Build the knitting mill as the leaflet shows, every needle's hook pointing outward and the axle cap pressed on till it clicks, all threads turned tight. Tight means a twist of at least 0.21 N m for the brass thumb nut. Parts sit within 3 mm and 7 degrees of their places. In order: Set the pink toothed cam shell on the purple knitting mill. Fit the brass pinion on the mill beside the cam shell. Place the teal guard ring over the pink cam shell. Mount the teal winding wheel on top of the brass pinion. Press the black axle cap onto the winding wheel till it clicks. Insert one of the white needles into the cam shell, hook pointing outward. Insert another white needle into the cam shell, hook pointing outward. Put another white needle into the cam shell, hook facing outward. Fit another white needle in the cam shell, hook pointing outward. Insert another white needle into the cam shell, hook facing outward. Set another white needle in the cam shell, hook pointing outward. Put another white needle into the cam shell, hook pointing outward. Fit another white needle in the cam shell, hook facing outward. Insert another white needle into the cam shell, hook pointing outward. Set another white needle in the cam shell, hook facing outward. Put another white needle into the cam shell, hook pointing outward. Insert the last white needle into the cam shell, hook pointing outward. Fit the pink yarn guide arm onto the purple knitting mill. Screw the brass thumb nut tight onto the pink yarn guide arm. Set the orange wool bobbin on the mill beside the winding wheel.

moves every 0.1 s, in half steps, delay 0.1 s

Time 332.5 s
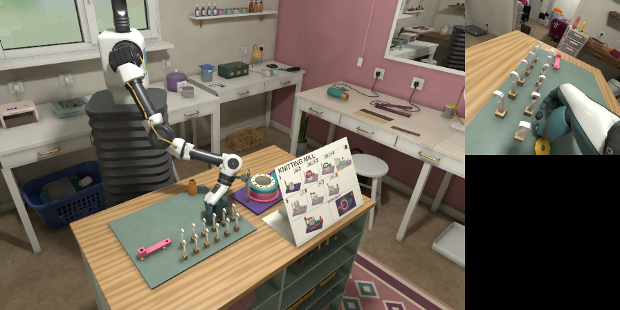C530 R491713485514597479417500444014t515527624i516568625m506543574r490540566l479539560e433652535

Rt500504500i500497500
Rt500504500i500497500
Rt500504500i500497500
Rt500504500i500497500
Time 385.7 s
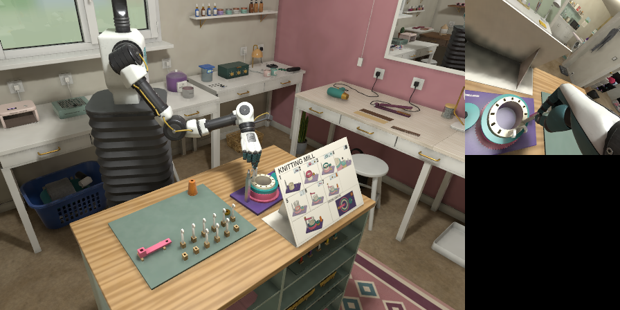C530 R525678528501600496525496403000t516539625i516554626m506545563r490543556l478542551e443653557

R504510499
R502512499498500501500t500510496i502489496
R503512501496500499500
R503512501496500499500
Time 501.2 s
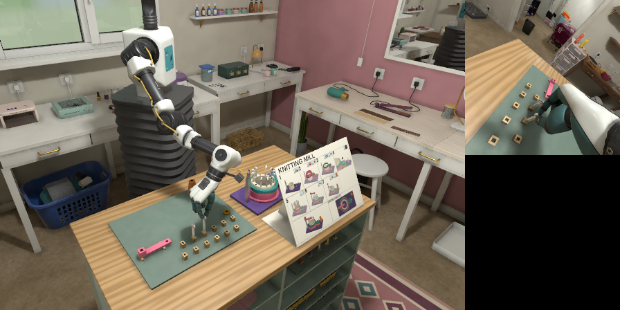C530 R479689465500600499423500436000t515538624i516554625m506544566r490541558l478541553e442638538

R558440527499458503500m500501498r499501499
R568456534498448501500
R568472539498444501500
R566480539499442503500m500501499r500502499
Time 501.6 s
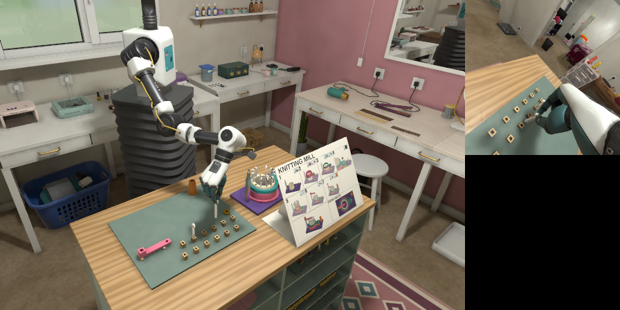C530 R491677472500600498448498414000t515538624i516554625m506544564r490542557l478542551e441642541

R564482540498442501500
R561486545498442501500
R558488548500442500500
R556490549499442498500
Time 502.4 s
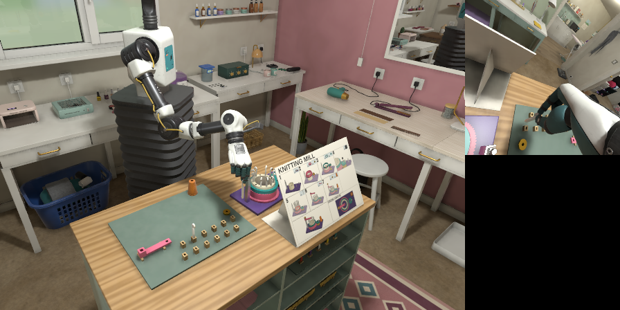C530 R515671494502600495533495406000t515538624i516554625m506545563r490543556l478542551e439650553

R542496556499444498500
R540496558499442498500
R537500561499442498500
R533502563499442498500
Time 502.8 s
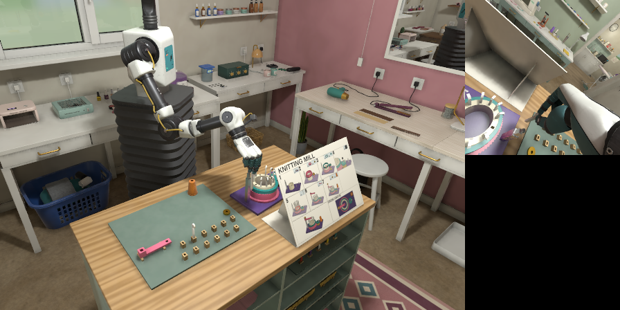C530 R524670509505600495573493432000t515538624i516554625m506545563r490543556l478542551e438654559

R530500564499442498500
R528502566499442498500
R527504567501444497500
R523506568501444497500
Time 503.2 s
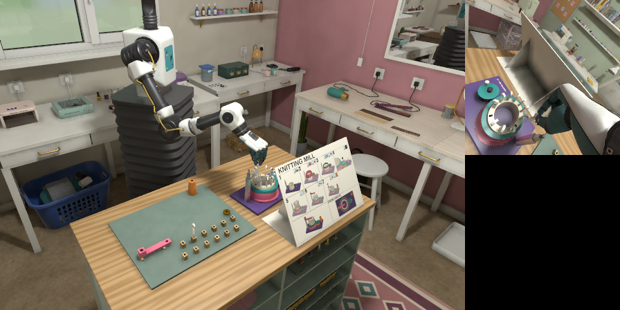C530 R530670522508600496593492464000t515538624i516554625m506545563r490543556l478542551e438655561

R520508565502446499500
R516510560502452499500
R513512551501460497500
R509518541501466497500
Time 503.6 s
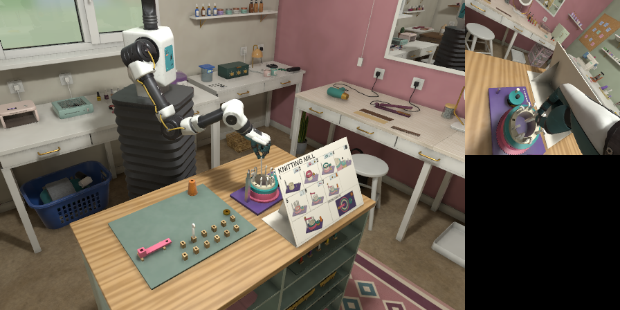C530 R534671538510600500599490504000t515538624i516554625m506545563r490543556l478542551e439655564

R507522527502476499500
R504526511
R503522501
hold
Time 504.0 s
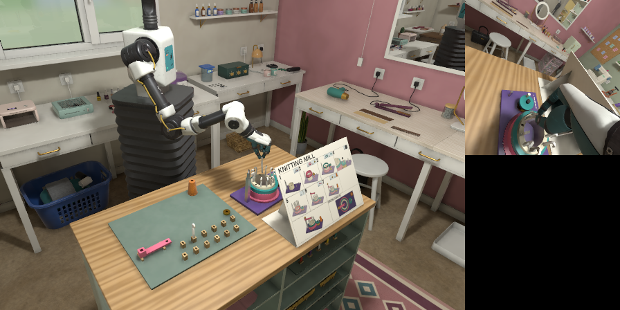C530 R534676542510599502598490515000t515538624i516554625m506545563r490543556l478542551e439656566

R501502496500500500500
hold
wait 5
R502500499
hold
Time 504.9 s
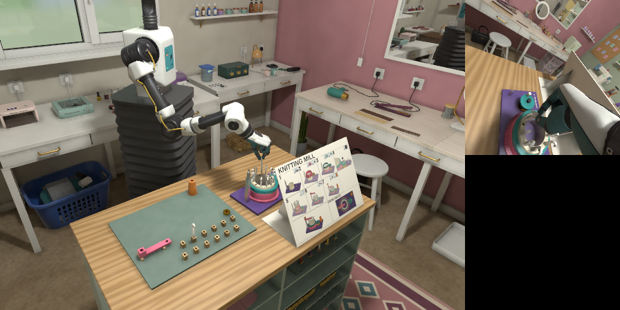C530 R534676542510599502598490515000t515538624i516554625m506545563r490543556l478542551e439656566

R501502497
hold
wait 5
R499504496499502504500
R497506497500502506500
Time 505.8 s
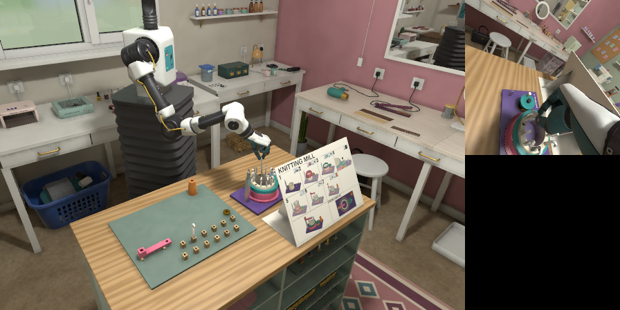C530 R534676542510600502598490515000t515538624i516554625m506545563r490543556l478542551e439656566

R497506497499502504500
hold
R501502497
hold
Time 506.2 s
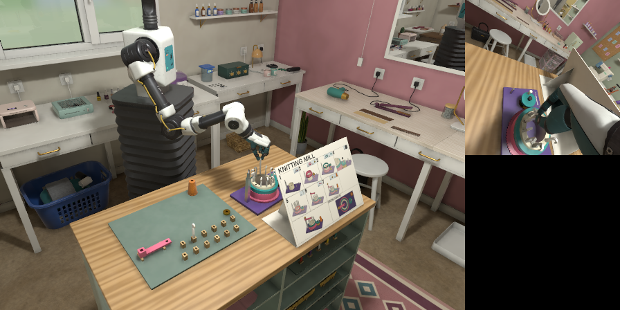C530 R533676542507600501599493513000t515538624i516554625m506545563r490543556l478542551e439656566

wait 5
R503504497501498502500
R503506497
R501506497
R501508497
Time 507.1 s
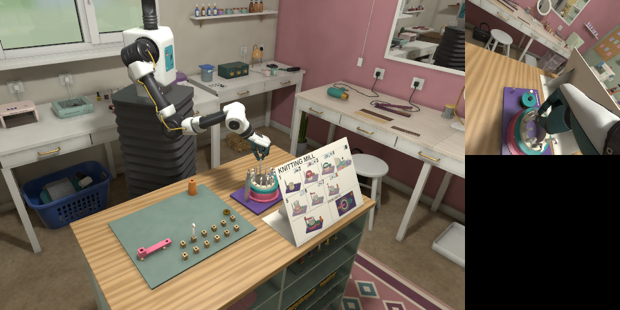C530 R533677542506600501599493514000t515538624i516554625m506545563r490543556l478542551e440655566

R501508497
R501510497
R503510497
R506510498499500503500
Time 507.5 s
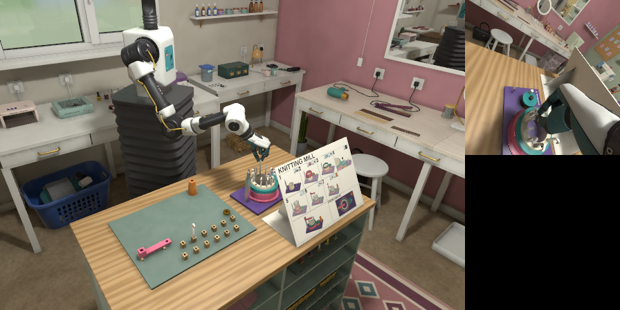C530 R533678542506600501599493514000t515538624i516554625m506545563r490543556l478542551e439656566

R506510498499500504500
R506512498499500504500
R506512498499500504500
R506512498499500504500
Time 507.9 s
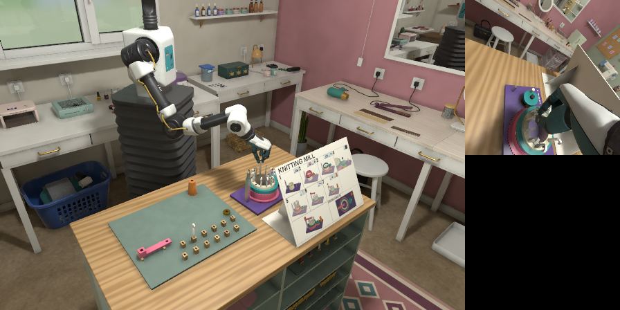C530 R534680542504600500599496514000t515538624i516554625m506545563r490543556l478542551e440655567

R506512498499500504500
R503512497
R503512497
R501514497
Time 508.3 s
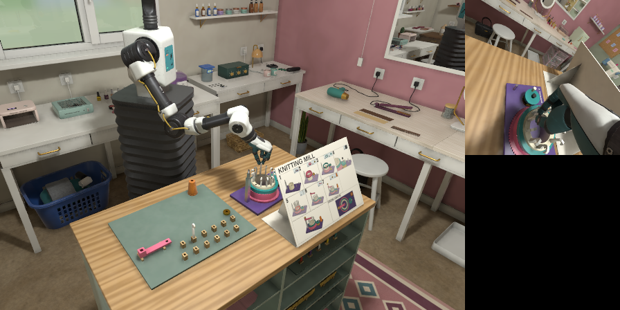C530 R534683542501600500599499514000t515538624i516554625m506545563r490543556l478542551e442654568

R501512497
R501512497t502508497i501493498
R503512497
R503512497
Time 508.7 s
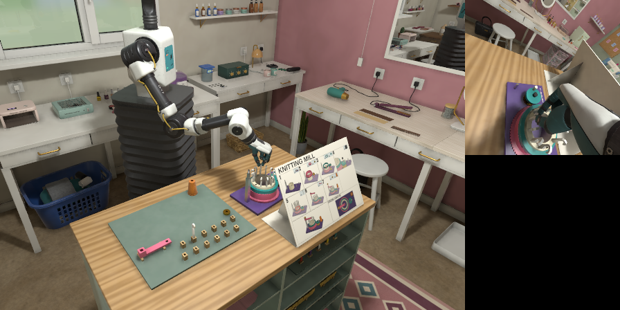C530 R534685542501600500599499514000t515538624i516554626m506545563r490543556l478542551e441655568

R501512497
R501510497
hold
hold
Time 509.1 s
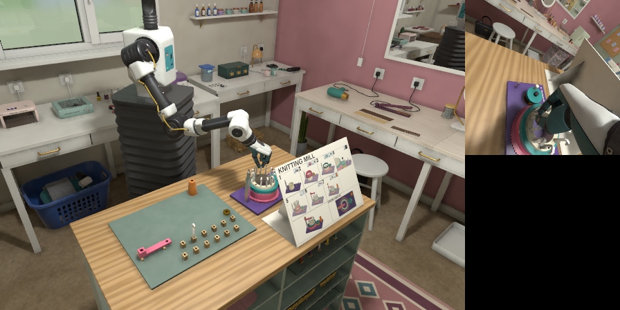C530 R534687542501600500599499514000t515539624i516554626m506545563r490543556l478542551e441655568

Rt500506498i501494498
Rt500502499i500498499
Rt500499500i500501500
Rt500497500i499503500
Rt500495500i499505500
Rt500494500i499507499m500498503r500498503l500499504
Rt500497501i499505500m500499504l500499503
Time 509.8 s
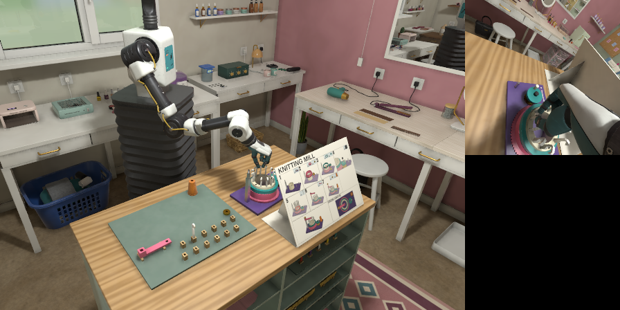C530 R534687542501600500599499514002t515534624i516558625m506545563r490543556l478542551e441655568

Rm500500505r500498507l501498506
R501498497m500500504r500500504l500499503
R503480497m500498505r500500503l500500503
R498460494m500498504r500500502l500500502
